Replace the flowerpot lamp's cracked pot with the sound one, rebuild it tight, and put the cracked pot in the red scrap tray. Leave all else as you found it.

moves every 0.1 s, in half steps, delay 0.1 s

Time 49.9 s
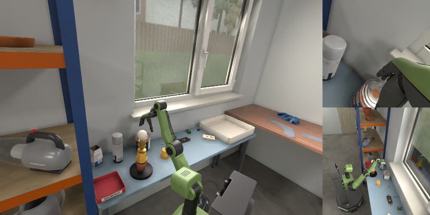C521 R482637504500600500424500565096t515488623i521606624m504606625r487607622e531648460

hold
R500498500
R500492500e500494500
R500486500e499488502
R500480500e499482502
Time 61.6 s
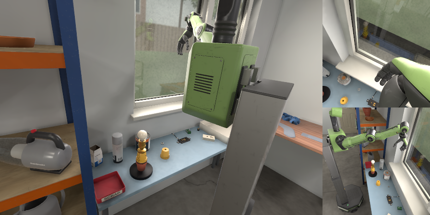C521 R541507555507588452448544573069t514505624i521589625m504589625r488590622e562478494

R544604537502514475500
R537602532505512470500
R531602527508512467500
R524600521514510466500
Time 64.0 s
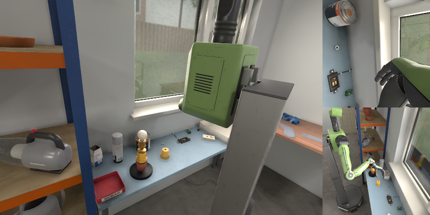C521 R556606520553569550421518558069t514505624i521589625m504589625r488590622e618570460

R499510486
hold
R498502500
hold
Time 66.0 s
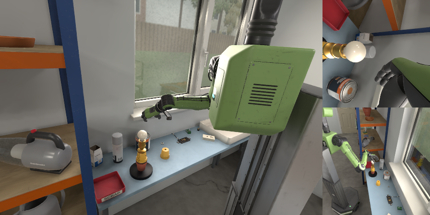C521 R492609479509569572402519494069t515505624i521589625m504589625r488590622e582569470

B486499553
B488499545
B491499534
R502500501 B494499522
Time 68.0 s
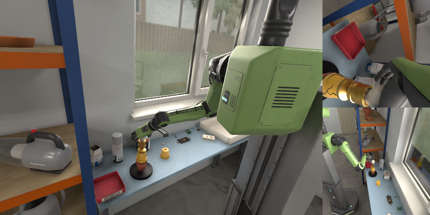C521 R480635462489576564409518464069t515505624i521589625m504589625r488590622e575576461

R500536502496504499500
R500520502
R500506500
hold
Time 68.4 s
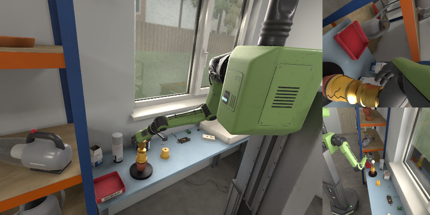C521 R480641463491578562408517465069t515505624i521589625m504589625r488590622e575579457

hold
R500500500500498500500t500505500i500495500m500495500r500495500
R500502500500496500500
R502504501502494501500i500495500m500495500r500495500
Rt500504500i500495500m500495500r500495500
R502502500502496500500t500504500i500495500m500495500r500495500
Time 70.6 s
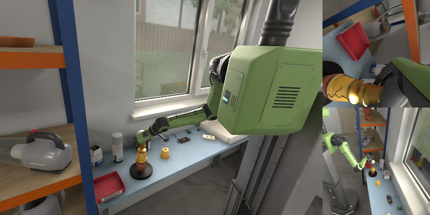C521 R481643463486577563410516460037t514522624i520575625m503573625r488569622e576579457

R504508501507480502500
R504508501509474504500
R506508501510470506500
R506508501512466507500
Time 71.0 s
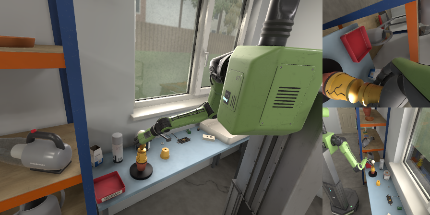C521 R481643463475573564416517448037t516522624i520576625m503572626r488569622e578577459

R507508502512464507500
R507508502513464509500
R507508502511466512500t501535488r500494498
R507508502511466512500
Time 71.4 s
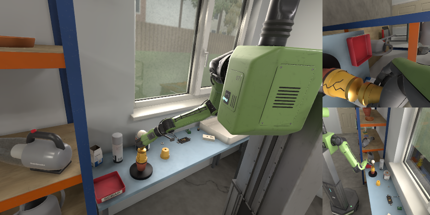C521 R481643463455565561430517430037t515521624i520575625m503572626r488569622e582573462

R507508504512466514500
R505508505512466516500
R505508505512468518500
R505506505513470519500
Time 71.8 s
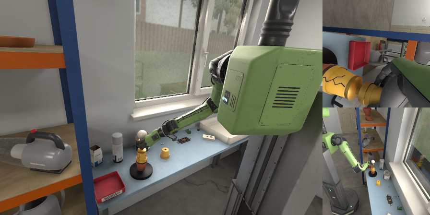C521 R481643463435555552447516417037t514521624i520574624m503572626r487568622e584570464

R503508505513476519500
R503506505512482518500
R503504503507490511500i501482496
R501504504
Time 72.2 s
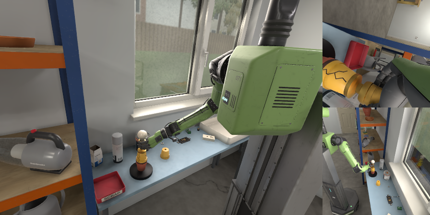C521 R482643463421542544459516410037t515521624i520575624m504572626r487569622e585571464

R500504502502500501500
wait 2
R499502502t501528492i500486498m501490497r501496499
R499502502502500500500t500510498i500495499m500496499r500499500
R500500502t500499500i500501500m500501500r500501500
R500500502502498500500t500498500i500502500m500502500r500502500
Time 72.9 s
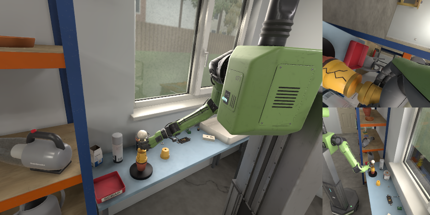C521 R482643463420541544459517410038t515520624i520575625m504572626r487569622e585571464

R511498495501496498500t500497500i500503500m500503500r500503500
R524496488499494496500t499496499i500503500m500504499r500504500
R537494483496494491500t500488500i500512501m500512499r500514500
R544490479495492487500t500486500i500514501m500514499r500517500
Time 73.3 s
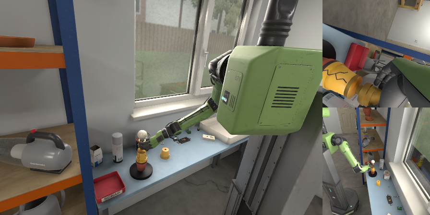C521 R484643462420543542462518409045t515517624i520579625m504576626r487572622e586569465

R546486477496492484500i501509500
R542486477496490484500t500495500i501501500m500505500
R535488481497492486500m500501500
R526490488498494490500i500499500
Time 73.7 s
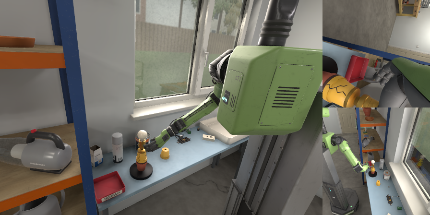C521 R494641457422552536469518407070t515504624i521590625m504589625r487589622e590560471

R513494493
hold
R500500500500500500500
hold
B500500499
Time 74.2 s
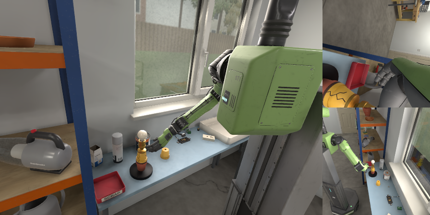C521 R497640455424556533473519406070t515504624i521589625m504590625r487589622e590556473

B501500493
B502500481
B503500466
B504500452
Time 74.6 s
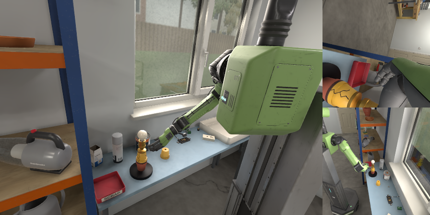C521 R500640458425556536470519407070t515504624i521589625m504590625r487589622e592556473

R502500501 B505500442
B505500434
B506500428
B507499424
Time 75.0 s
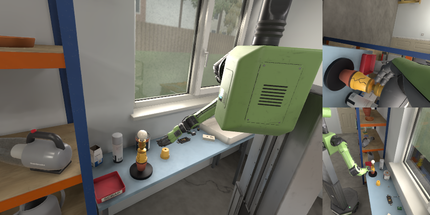C521 R516640472433556548454519413070t515504624i521589625m504590625r487589622e608556471

B507499424
B506500427
B506500432
B506500439
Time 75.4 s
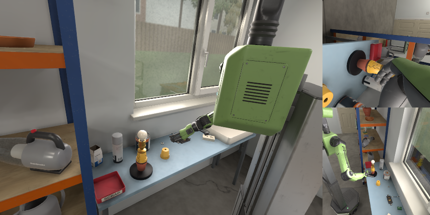C521 R538640485445556562436519426070t515504624i521589625m504590625r487589622e628556463

B505500448
B503500460
B502500474
B501500488
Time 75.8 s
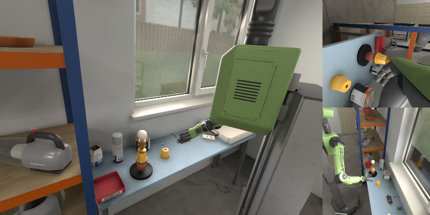C521 R554640490454556569426518436070t515504624i521589625m504590625r487589622e641556455

R498498499
hold
hold
hold
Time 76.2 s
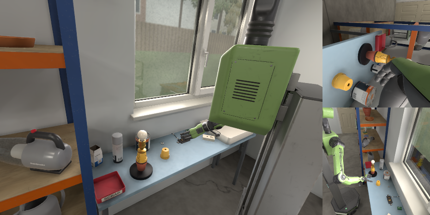C521 R555640490455556570425519436070t515504624i521589625m504590625r487589622e643556454

hold
R491494496492508500500t500501500i500499500m500499500r501499500
R477488491484520500500
R462482487471538501500
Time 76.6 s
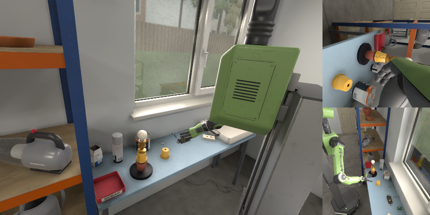C521 R554639490458559569423516439070t515504624i521589625m504589625r487589622e642556454

R451476483462554503500t500501500
R444470481453568509500
R439468480446580515500
R439468480442590522500
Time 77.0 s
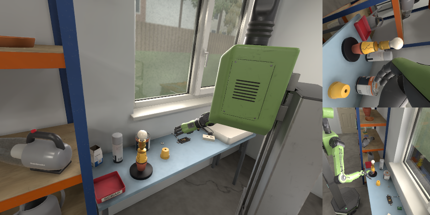C521 R544634486483577561403499474068t515505624i521588625m504589625r488588622e640561452

R438468482441594527500
R441468486441592529500
R441468486442592531500
R443470487442590533500
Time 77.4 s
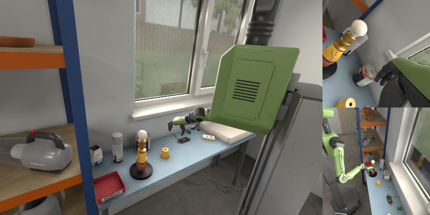C521 R532628481496596528412483545068t515505624i521588625m504589625r488588622e630576444

R447472486444588534500
R451472485446588534500
R451474485446588532500
R451476483448586531500
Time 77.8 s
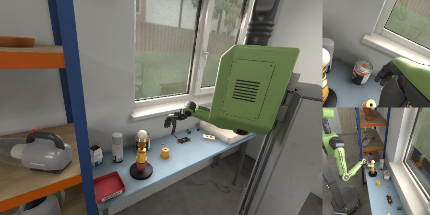C521 R520622477479598495462497593068t515505624i521588625m504589625r488588622e613588438

R450480481449586529500
R452484479449584527500
R451486477451584526500
R451490477452584522500
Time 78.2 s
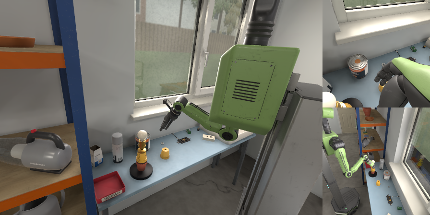C521 R508618472450585482521532593068t515505624i521588625m504589625r488588622e595594433

R451496475453582518500
R450502473456580515500
R450504473459576510500
R453504474463570507500
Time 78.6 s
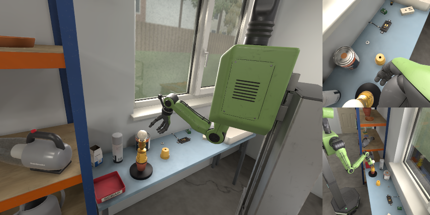C521 R497617467431572492559562551068t515505624i521588625m504589625r488588622e577596428

R457504477468562504500
R467504483477546499500
R479502489485530499500
R490500494492514500500
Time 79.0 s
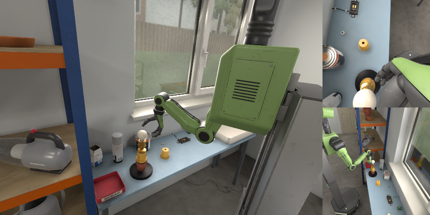C521 R489618463430571505571570511068t515505624i521588625m504589625r488588622e563595425

R497500497
R500500500500500500500
R500500500
R498502500500502500500t500501500i500499500r500499500
R492510502495510497500t500507500i500496500m500498500
